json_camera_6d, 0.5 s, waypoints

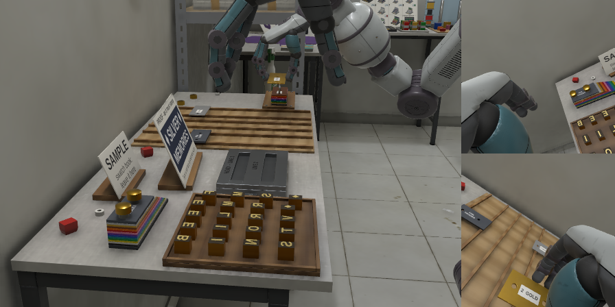R 129 -221 1446, -3 94 33, -99 -7 12, 44, tips 21 24 154, 30 89 155, 5 89 154. L 62 -100 648, 0 94 34, 100 -2 4, 119, tips 22 14 152, 30 -130 154, 6 -130 154. Base. Camera 415, 0 -94 -34
{"right": {"position": [0.129, -0.221, 1.446], "rotation": [-0.131, 0.327, -0.936, -0.991, -0.068, 0.115], "gripper": 0.044, "thumb": [0.021, 0.024, 0.154], "index": [0.030, 0.089, 0.155], "middle": [0.005, 0.089, 0.154]}, "left": {"position": [0.062, -0.100, 0.648], "rotation": [-0.049, -0.340, 0.939, 0.999, -0.020, 0.045], "gripper": 0.119, "thumb": [0.022, 0.014, 0.152], "index": [0.030, -0.130, 0.154], "middle": [0.006, -0.130, 0.154]}, "base": [0.000, 0.000, 0.000]}

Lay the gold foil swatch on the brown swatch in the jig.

{"right": {"position": [0.146, -0.288, 1.640], "rotation": [-0.123, 0.335, -0.934, -0.992, -0.063, 0.108], "gripper": 0.030, "thumb": [0.021, 0.029, 0.153], "index": [0.030, 0.087, 0.155], "middle": [0.005, 0.087, 0.154]}, "left": {"position": [0.062, -0.100, 0.648], "rotation": [-0.050, -0.338, 0.940, 0.999, -0.020, 0.046], "gripper": 0.119, "thumb": [0.022, 0.014, 0.152], "index": [0.030, -0.130, 0.154], "middle": [0.006, -0.130, 0.154]}, "base": [0.000, 0.000, 0.000]}
